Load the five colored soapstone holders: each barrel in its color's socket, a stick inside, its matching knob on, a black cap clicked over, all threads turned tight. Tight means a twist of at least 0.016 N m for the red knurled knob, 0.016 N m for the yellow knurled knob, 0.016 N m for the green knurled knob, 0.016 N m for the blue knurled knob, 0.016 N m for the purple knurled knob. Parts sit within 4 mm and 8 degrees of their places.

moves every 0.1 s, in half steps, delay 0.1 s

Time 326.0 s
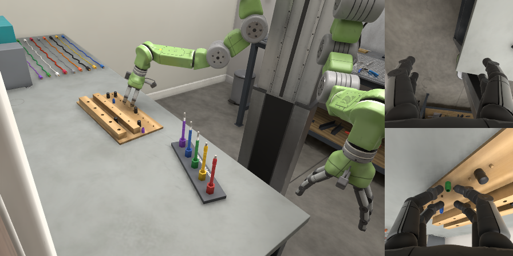C533 R438658544466594499502500400017t519484647i518517647m482517647r482483646e535591532 L594623366500600500424500565126t518574647i518426647m482426647r482574647e613580438

Rt500506500i500495500m500495500r500505500
Rt500501500i500499500m500495500r500505500
Rm500495500r500505500
Rm500495500r500505500
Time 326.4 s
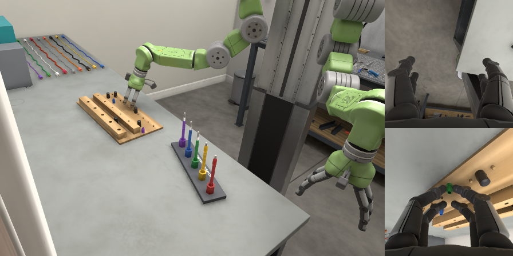C533 R438659544466594499502500400010t519489648i518514647m482511647r482488647e535591532 L594623366500600500424500565126t518574647i518426647m482426647r482574647e613580438

Rm500495500r500505500
Rm500496500r500505500
Rt500506498i500493498m500495498r500504498
R502498501t500509496i500487495m500490494r500510495
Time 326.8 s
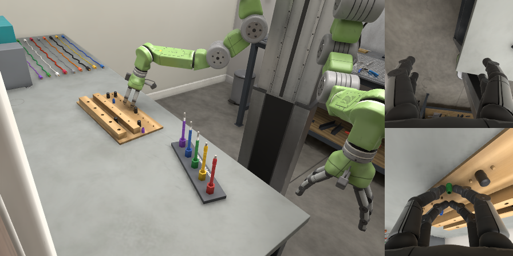C533 R438659544466594499502500400011t519488647i518514647m482507647r482493647e535591532 L594624366500600500424500565126t518574647i518426647m482426647r482574647e613580438

R502486501t500512495i500483493m500486492r500513492
R501470498
R497458486m500486493r500513493
R495452468500498500500r500513494
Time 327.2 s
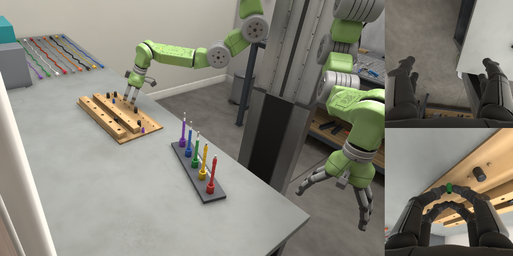C533 R438656544466594499502500400007t519489647i518513647m482505646r482494645e535590532 L594623366500600500424500565126t518574647i518426647m482426647r482574647e613580438

R492452448e497482493
R489460432500498500500
R486466418
R482470410499496502500
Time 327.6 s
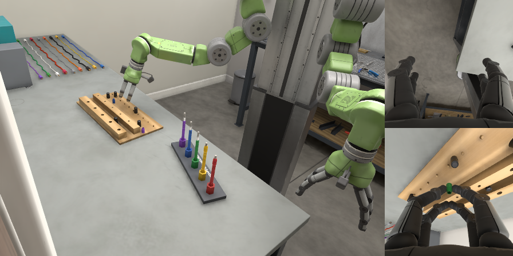C533 R436647533466594499503500400007t519489647i518513647m482505646r482494646e534587531 L594623366500600500424500565126t518574647i518426647m482426647r482574647e613580438

R481472404
R481474400498496499500
R484474397498496499500
R488474397
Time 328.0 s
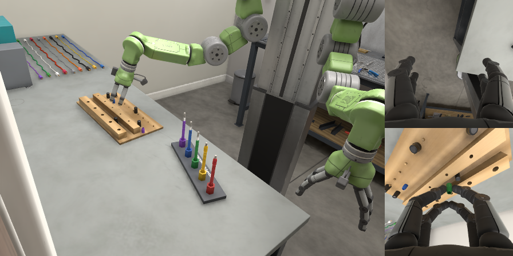C533 R432640512466594499505500400007t519489647i518513647m482505646r482494646e529586527 L594624366500600500424500565126t518574647i518426647m482426647r482574647e613580438

R498472397499496502500
R510470397499494502500
R526468402
R538466405498496499500
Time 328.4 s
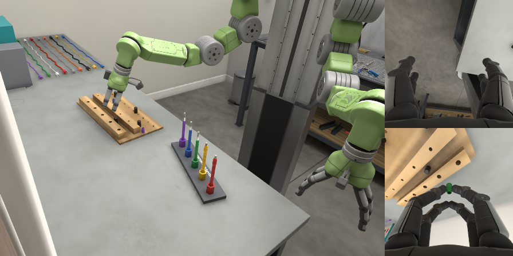C533 R431634486465594498509501400007t519489647i518513647m482505646r482494646e523584520 L594624366500600500424500565126t518574647i518426647m482426647r482574647e613580439

R552468414498494499500e510484478
R565468423
R578468432500496500500
R585468439500494500500
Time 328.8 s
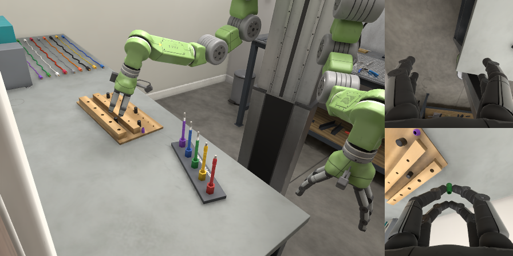C533 R443627467466594497511500401007t519489647i518513647m482505646r482494646e525581515 L594624366500600500424500565126t518574647i518426647m482426647r482574647e613580439

R589470447
R594474455498496499500
R598474463
R600474467498496499500
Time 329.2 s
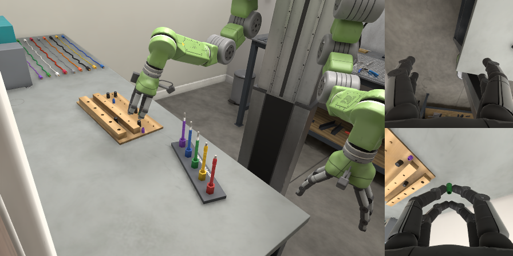C533 R464621455465594495515500401007t519489647i518513647m482505646r482494646e533580515 L594624366500600500424500565126t518574647i518426647m482426647r482574647e613580439

R599476469e528486509
R601476470501496498500
R598478470501496498500
R596480469
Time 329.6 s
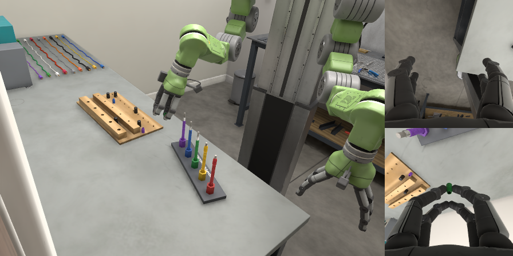C533 R486615448465594494517500402007t519489647i518513647m482505646r482494646e540578518 L594624366500600500424500565126t518574647i518426647m482426647r482574647e613580438

R592486471499496497500
R586494474
R572508479
R555520484500498500500
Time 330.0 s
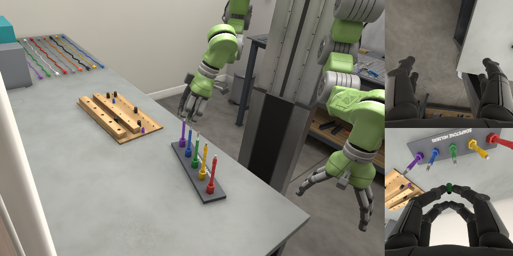C533 R505613441466594493519500402007t519489647i518513647m482505646r482494646e543577517 L594624366500600500424500565126t518574647i518426647m482426647r482574647e613580438

R530524492
R510522500
R502512504
R501504503
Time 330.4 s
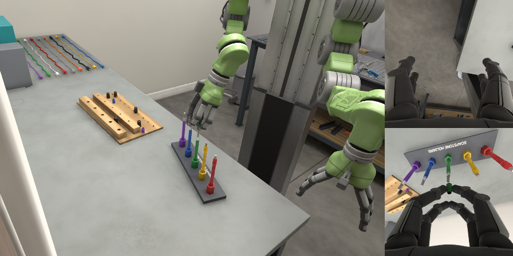C533 R511618439466594494520501402007t519489647i518513647m482505646r482494646e544579517 L594624366500600500424500565126t518574647i518426647m482426647r482574647e613580438

hold
hold
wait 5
R499498504
hold
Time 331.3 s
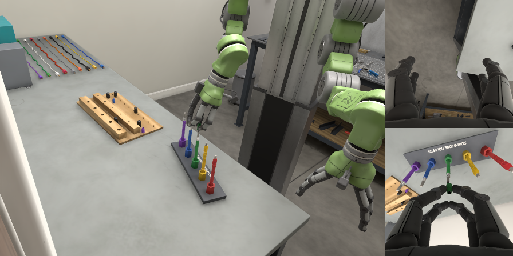C533 R511618439466594493520500402007t519489647i518513647m482505646r482494646e544580517 L594624366500600500424500565126t518574647i518426647m482426647r482574647e613580438

hold
hold
R499502504
R499506504
R499508504
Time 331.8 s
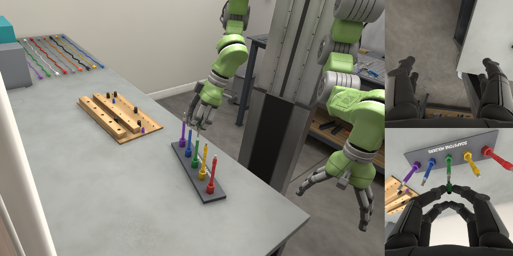C533 R511619440466594493520500402007t519489647i518513647m482505646r482494646e544580517 L594624366500600500424500565126t518574647i518426647m482426647r482574647e613580438

R499508504i500483493
R499508504
R499510504
R501510503
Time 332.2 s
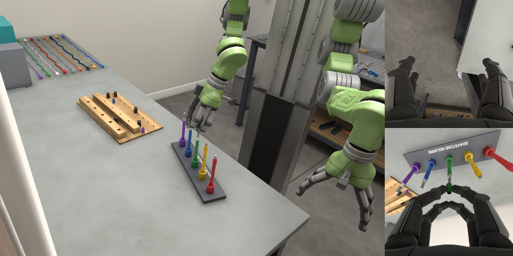C533 R511621440466594493520500402007t519489647i518513647m482505646r482494646e544581518 L594624366500600500424500565126t518574647i518426647m482426647r482574647e613580438

R501510503e501498503
R499508502
R501510503
R501510503
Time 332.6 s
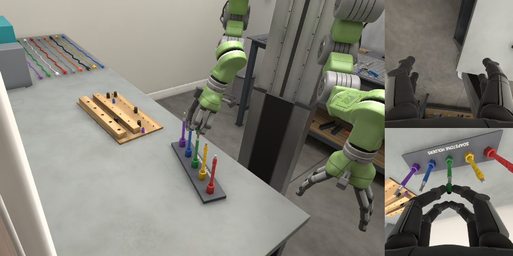C533 R511623440466594493520500402007t519489647i518513647m482505646r482494646e544581519 L594624366500600500424500565126t518574647i518426647m482426647r482574647e613580438

R501508503
R501508503
R501510503
R501510503
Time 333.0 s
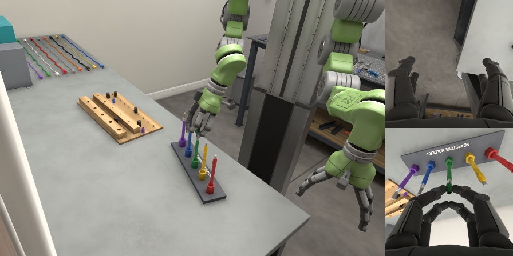C533 R511625440466594493520500402007t519489647i518513647m482505646r482494646e544582519 L594624366500600500424500565126t518574647i518426647m482426647r482574647e613580438

R501514503
R499516504
R499492502
hold
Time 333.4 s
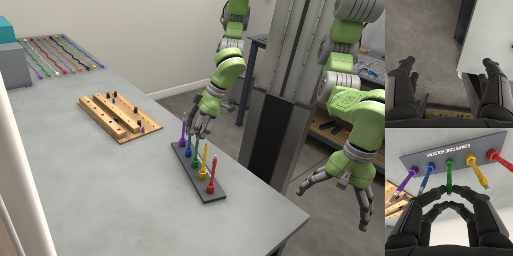C533 R511628440466594493520500402007t519489647i518513647m482505646r482494646e544583519 L594624366500600500424500565126t518574647i518426647m482426647r482574647e613580438

hold
hold
hold
hold
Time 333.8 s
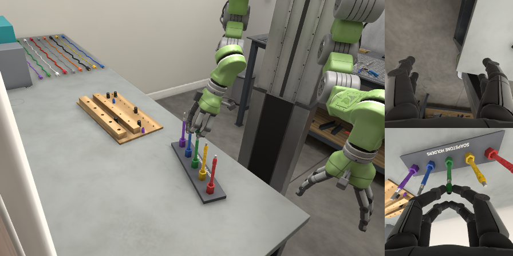C533 R511626440466594493520500402007t519489647i518513647m482505646r482494646e544582519 L594624366500600500424500565126t518574647i518426647m482426647r482574647e613580438

R499498502
hold
hold
hold
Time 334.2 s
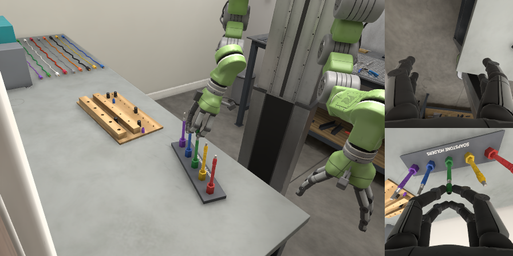C533 R511625440466594493520500402007t519489647i518513647m482505646r482494646e544582519 L594624366500600500424500565126t518574647i518426647m482426647r482574647e613580438

R502496504
hold
R499498504
hold
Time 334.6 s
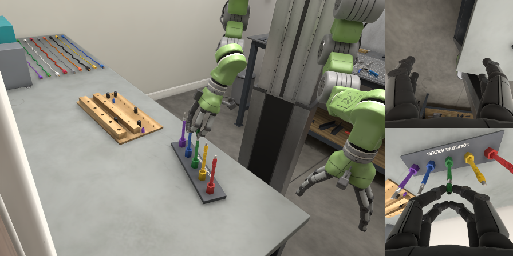C533 R511625440466594493520500402007t519489647i518513647m482505646r482494646e544582519 L594624366500600500424500565126t518574647i518426647m482426647r482574647e613580438

hold
R502500501
R502500501498500499500
R503502502
R502504504
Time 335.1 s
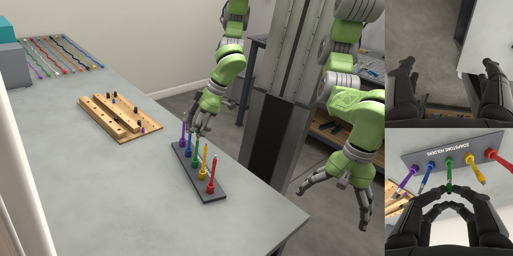C533 R511625440466594493520500402007t519489647i518513647m482505646r482494646e544582519 L594624366500600500424500565126t518574647i518426647m482426647r482574647e613580438

R501508503
R501510503
R499510502
R499508502
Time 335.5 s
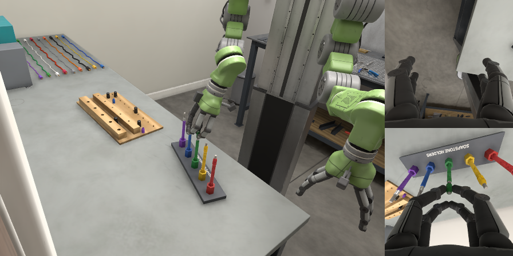C533 R511627440466594493520500402007t519489647i518513647m482505646r482494646e544583519 L594624366500600500424500565126t518574647i518426647m482426647r482574647e613580438

R501506503
hold
hold
R501496503t500509497i500486494m500489495r500511495
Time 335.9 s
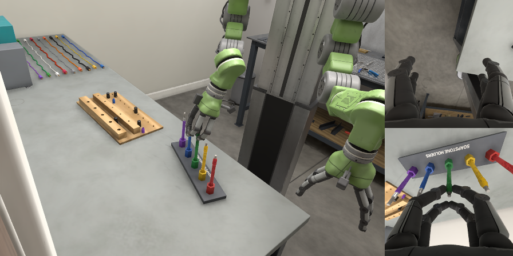C533 R511628440466594493520500402007t519489647i518513647m482505646r482494646e544583519 L594624366500600500424500565126t518574647i518426647m482426647r482574647e613580438

Rt500504499i500494498m500495498r500505498
Rt500499500i500501500m500501500r500499500
Rm500501500r500499500
Rt500498500i500502500m500502500r500498500
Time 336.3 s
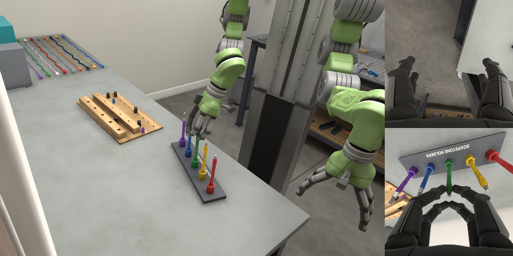C533 R511628440466594493520500402010t519488647i518514647m482506646r482493646e544583519 L594624366500600500424500565126t518574647i518426647m482426647r482574647e613580438

Rt500498500i500502500m500502500r500498500
Rt500496500i500504500m500505500r500495500
Rt500495499i500505499m500510500r500491500
Ri500503499
Ri500501500r500494501
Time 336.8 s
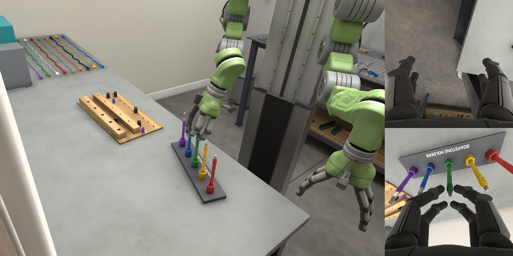C533 R511628440466594493520500402016t519485647i518517647m482510646r482490646e544583519 L594624366500600500424500565126t518574647i518426647m482426647r482574647e613580438

R499498502500496500500t500499500m500504500
R500500500501480496500
R501502498504460491500r500499500
R501502496506432487500
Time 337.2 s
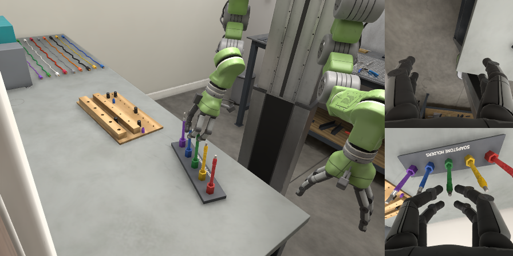C533 R511628440467594492523500403021t519482646i518519647m482518646r482483647e544583520 L594624366500600500424500565126t518574647i518426647m482426647r482574647e613580438

R503502492507408486500
R506502492511396488500
R507502493514390490500e488476482
R512502493517386492500e486468471
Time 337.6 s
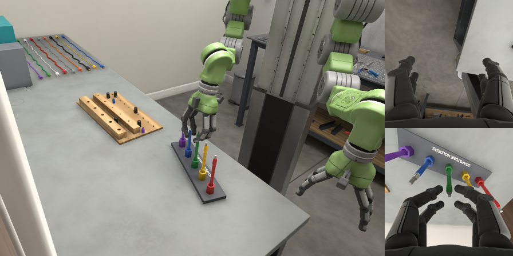C533 R512629437486598483579500438021t519481646i518519647m482519646r482482647e543582521 L594624366500600500424500565126t518574647i518426647m482426647r482574647e613580438

R515502496518384495500e485472465
R516502499517386500500e488484465
R517500504515386503500e493490471
R517502507513386506500e498492482
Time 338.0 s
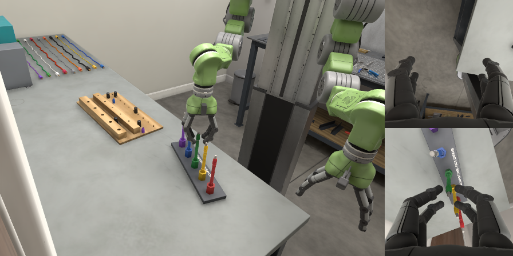C533 R515630436501599490600500509021t519481646i518519647m482519646r482482647e540576514 L594624366500600500424500565126t518574647i518426647m482426647r482574647e613580438

R517500511507386507500e503496492
R513500516504386505500e505502503
R508500520501384503500e505504511
R503500521500386500500e504504515
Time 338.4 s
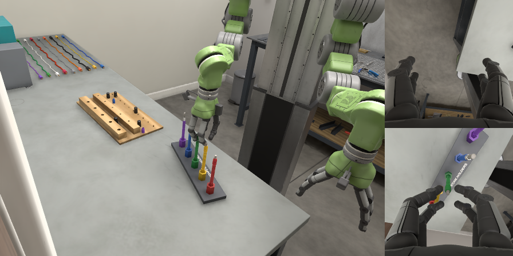C533 R519630438501600500549500587021t519481646i518519647m482519646r482482647e541576512 L594624366500600500424500565126t518574647i518426647m482426647r482574647e613580439

R499498519500386500500e503506514
R496500519500386500500e503502514
R493500517500388500500e502502511
R490498515498392499500e502502508
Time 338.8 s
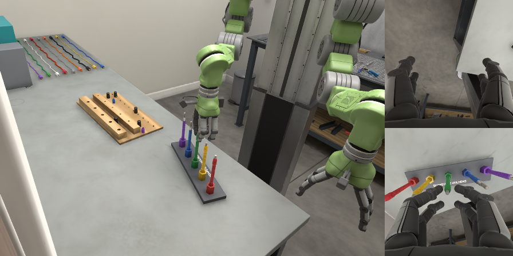C533 R519630442501600500465500594021t519481646i518519647m482519646r482482647e541576515 L594624366500600500424500565126t518574647i518426647m482426647r482574647e613580438

R489500512498402499500t500502500i500496500m500498501r500503500e498504506
R492500509499426502500t500505500i500494500m500496501r500505500e501500503
R495500507499452502500m500496500r500505500e499496502
R498498503500476500500t500505500i500495500m500494500r500505500e498496499
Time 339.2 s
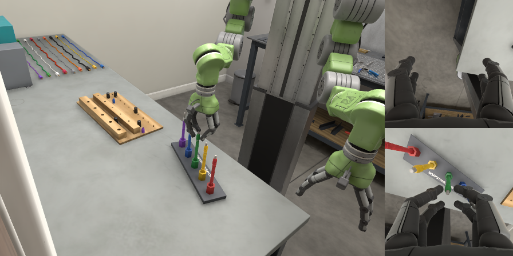C533 R517630444501600500413501549017t519483646i518516647m482518647r482484647e542577517 L594624366500600500424500565126t518574647i518426647m482426647r482574647e613580438

Rt500501500i500497499m500496499r500503499
Rt500506497i500489495m500490496r500509496
Rt500511495i500482492m500484493r500515493
Rt500513494i500481491m500483492r500517492
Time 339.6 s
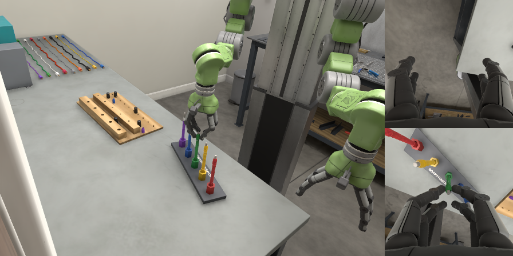C533 R516630444501600500408501539010t519486646i518512647m482511646r482489646e541576517 L594624366500600500424500565126t518574647i518426647m482426647r482574647e613580438

R501498503t500513494
R501498503500502500500
R503498502500518500500i500482492
R506498499500542500500
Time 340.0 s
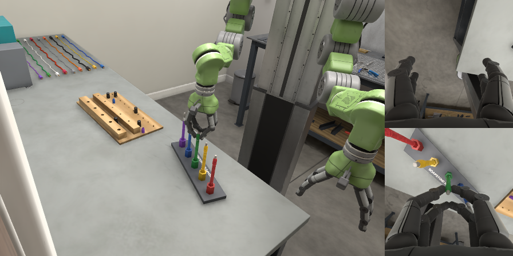C533 R516630444501600500408501540007t519488646i518511646m482506643r482495643e541576517 L594624366500600500424500565126t518574647i518426647m482426647r482574647e613580438

R508498496500570500500
R510500492500594500500
R511500488500608500500
R509500487500614500500
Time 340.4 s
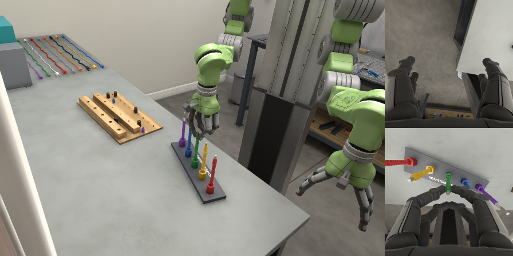C533 R518630443501600500438501579007t519488646i518511646m482506643r482495643e541579516 L594624366500600500424500565126t518574647i518426647m482426647r482574647e613580438

R505498486500616500500
R499498484500618500500
R496500485500618500500
R492500487500616500500
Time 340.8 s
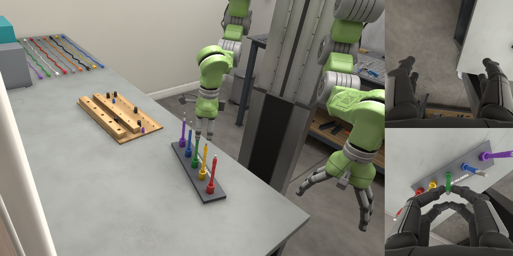C533 R519630439500600500521500598007t519488646i518511646m482506643r482495643e541583512 L594624366500600500424500565126t518574647i518426647m482426647r482574647e613580438

R488498489500616500500
R486498493500618500500
R485498494500618500500
R484498499500616500500
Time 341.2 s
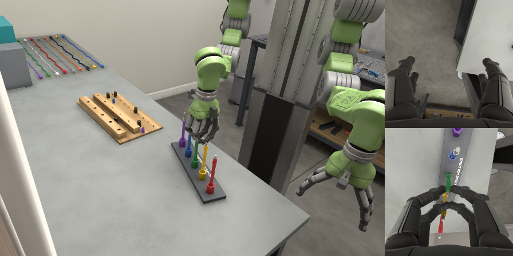C533 R517630436500600500589500546007t519488646i518511646m482506643r482495643e539587508 L594624366500600500424500565126t518574647i518426647m482426647r482574647e613580439

R482500502500616500500
R483500508500616500500
R485498511500616500500
R487498513500616500500e496504502
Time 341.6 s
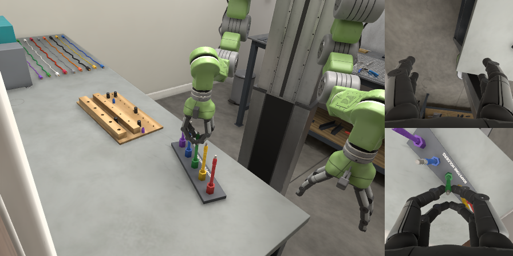C533 R513630436500600500592500460007t519488646i518511646m482506643r482495643e537591506 L594624366500600500424500565126t518574647i518426647m482426647r482574647e613580439

R489500517500616500500e497496508
R492500519500616500500e499498512
R497500522500618500500e501500513
R501498520500616500500e503500514
